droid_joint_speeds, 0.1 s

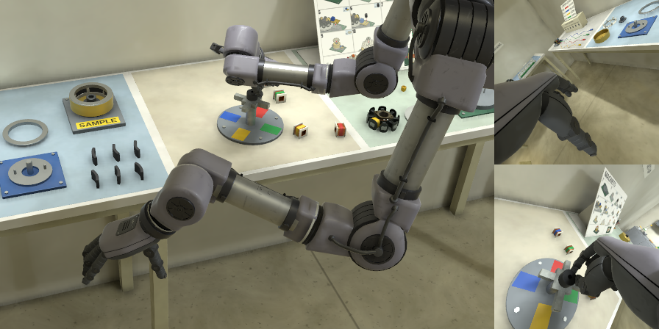R joints 6 2 84 -33 -107 113, 370 -389 102, -2 -2 -100, -49 -87 2, 0, tips 8 46 119, 21 57 124, 5 45 63, -12 43 56, -28 40 51. L joints 7 14 103 13 -73 3, 516 345 187, 0 0 -100, -100 0 0, 96, tips 15 12 123, 26 -105 124, 5 -106 125, -16 -106 122, -40 -102 103. Torso joints 658. Base. Camera 248 1218 1131, 7 -78 -62, -99 -13 5

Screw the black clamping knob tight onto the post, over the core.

[0.00, 0.00, 0.00, 0.00, 0.00, 0.00, 1.00, 0.000, 0.000, 0.000, 0.009, -0.012, 0.000, 0.000, 0.000, 0.000, 0.000, 0.000, 0.000, 0.000, 0.000, 0.000, 0.00, 0.00, 0.00, 0.00, 0.00, 0.00, 0.00, 0.000, 0.000, 0.000, 0.000, 0.000, 0.000, 0.000, 0.000, 0.000, 0.000, 0.000, 0.000, 0.000, 0.000, 0.000, 0.000, 0.000, 0.000, 0.00]
